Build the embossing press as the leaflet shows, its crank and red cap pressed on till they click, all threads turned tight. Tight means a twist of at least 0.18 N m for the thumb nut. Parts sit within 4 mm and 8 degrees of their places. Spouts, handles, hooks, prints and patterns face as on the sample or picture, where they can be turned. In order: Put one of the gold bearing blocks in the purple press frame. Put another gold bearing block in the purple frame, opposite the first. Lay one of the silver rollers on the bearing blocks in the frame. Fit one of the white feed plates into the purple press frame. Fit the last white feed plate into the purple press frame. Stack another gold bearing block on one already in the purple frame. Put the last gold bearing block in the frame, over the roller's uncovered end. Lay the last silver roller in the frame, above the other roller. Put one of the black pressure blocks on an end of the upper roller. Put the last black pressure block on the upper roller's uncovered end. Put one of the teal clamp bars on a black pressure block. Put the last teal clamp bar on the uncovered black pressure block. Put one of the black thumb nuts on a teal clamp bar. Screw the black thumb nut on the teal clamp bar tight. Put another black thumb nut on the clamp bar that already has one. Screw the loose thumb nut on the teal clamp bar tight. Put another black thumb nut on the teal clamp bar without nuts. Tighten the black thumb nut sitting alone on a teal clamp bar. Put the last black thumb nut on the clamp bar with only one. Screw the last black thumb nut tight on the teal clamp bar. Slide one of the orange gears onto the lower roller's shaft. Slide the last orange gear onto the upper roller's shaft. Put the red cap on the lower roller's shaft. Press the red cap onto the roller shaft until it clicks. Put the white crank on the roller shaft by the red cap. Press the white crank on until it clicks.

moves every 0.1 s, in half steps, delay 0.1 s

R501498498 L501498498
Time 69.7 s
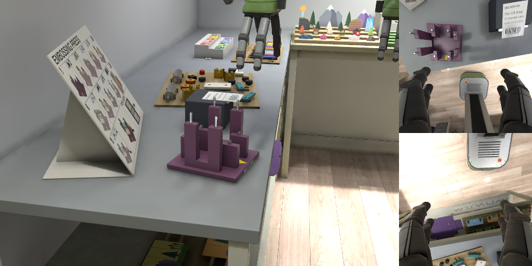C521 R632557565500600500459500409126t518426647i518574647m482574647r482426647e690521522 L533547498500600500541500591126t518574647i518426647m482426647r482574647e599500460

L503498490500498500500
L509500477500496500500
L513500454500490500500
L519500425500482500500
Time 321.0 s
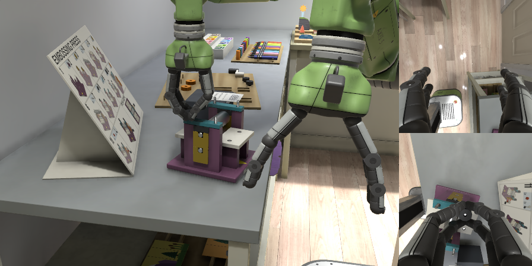C521 R495570472500600500402500519000t519496646i518505645m482505645r482495646e556503520 L535562376487597479404493528126t518574647i518426647m482426647r482574647e581538446

R505496503500596500500t499524486i500467478m500467478r500534478
R503498502500608500500t499526483i500463474m500464474r500537474
R503498502500608500500t499529480i500460469m500460469r500540469
R503496502500606500500t500530479i500459468m500459467r500541467
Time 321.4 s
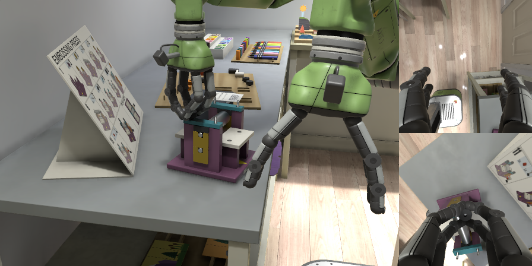C521 R496570472500600500446500584000t519496646i518505645m482505645r482495646e556508520 L535562376487597479404493528126t518574647i518426647m482426647r482574647e581538446

R503496502500606500500
R503496502500608500500m500460468
R503496502500608500500
R503496502502608501500
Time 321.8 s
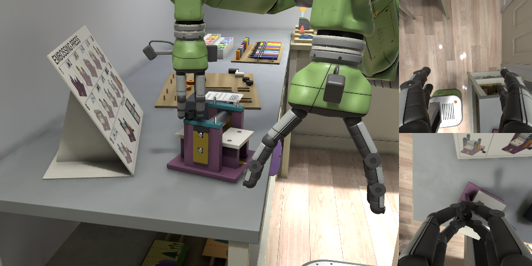C521 R496570472501600500514500599000t519496646i518506645m482504645r482497645e556512520 L535562376487597479404493528126t518574647i518426647m482426647r482574647e581538446

R503496502502606501500
R503496502499606502500
R503496502499608502500
R503496502500608500500
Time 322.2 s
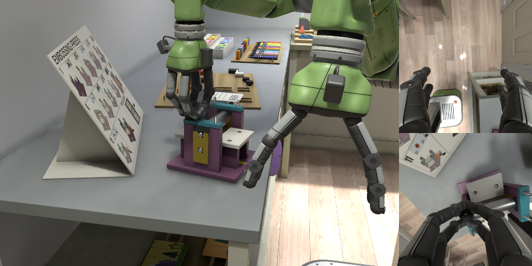C521 R496570472500600500581500558000t519497645i518506645m482504646r482497645e556515520 L535562376487597479404493528126t518574647i518426647m482426647r482574647e581538446

R503496502500608500500
R503496502500608500500
R503496502500606500500m500459467
R503496502500606500500r500539468
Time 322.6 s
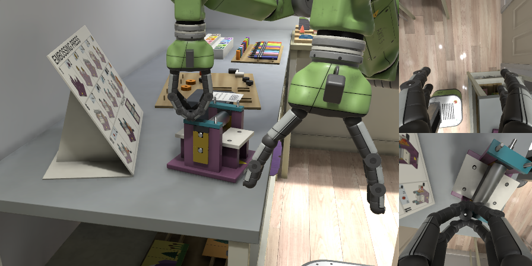C521 R496570471500600500598500481000t519497646i518506645m482504646r482497645e556516519 L535562376487597479404493528126t518574647i518426647m482426647r482574647e581538446

R503496502500608500500r500538469
R503496502500608500500
R503496502500606500500
R503496502500608500500
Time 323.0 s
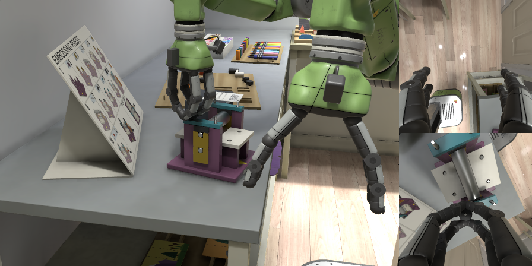C521 R496570472500600500545500411000t519496646i518506645m482505646r482498644e556517519 L535562376487597479404493528126t518574647i518426647m482426647r482574647e581538446

R503496502500608500500
R503496502500606500500
R503496502500606500500t499530479m500458466
R504498505500608500500t499525484i500465475m500463473r500532477
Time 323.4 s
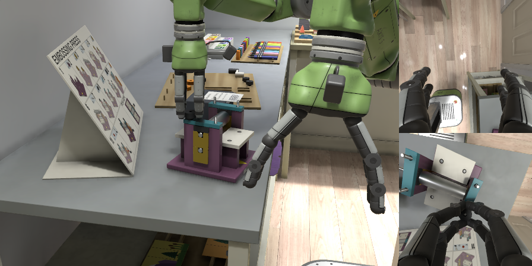C521 R495570471500600500476500403000t519497645i518504645m482506647r482498644e556517519 L535562376487597479404493528126t518574647i518426647m482426647r482574647e581538446

R504498505500608500500t499521488i500471481m500467478r500528482
R505496503500608500500
R505496503501608503500t499522487
R503498502501608503500t499524485i500469479m500464475r500528481
